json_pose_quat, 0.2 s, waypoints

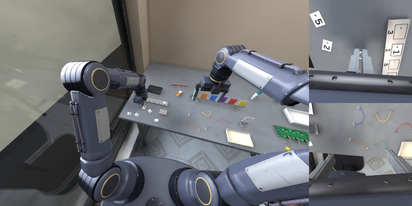R 428 -221 1021, 0 0 -100, 0 -100 0, 110. L 505 143 828, 0 0 -100, 95 -31 0, 5. Camera 48 7 1428, 62 6 -78, 10 -100 0
{"right": {"position": [0.428, -0.221, 1.021], "rotation": [0.000, -1.000, 0.000, 0.001], "gripper": 0.110}, "left": {"position": [0.505, 0.143, 0.828], "rotation": [0.001, -0.809, -0.588, -0.001], "gripper": 0.005}}

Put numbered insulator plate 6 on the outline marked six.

{"right": {"rotation": [0.000, -1.000, 0.000, 0.000]}, "left": {"position": [0.501, 0.129, 0.810], "rotation": [0.001, -0.809, -0.587, -0.001], "gripper": 0.007}}
